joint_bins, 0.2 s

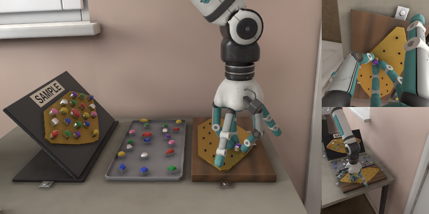R joints -9 72 65 0 43 -125, 707 110 780, 0 0 -100, -70 72 0, 15, tips 0 -18 147, 102 -33 138, 8 12 146, -8 13 147, -102 -33 138. Torso joints 758. Base. Camera 598 -587 1100, -8 95 -31, 100 6 -5

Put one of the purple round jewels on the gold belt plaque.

128 128 129 128 128 128 27 128 127 128 128 128 128 129 128 128 127 129 128 128 128 128 128 128 128 128
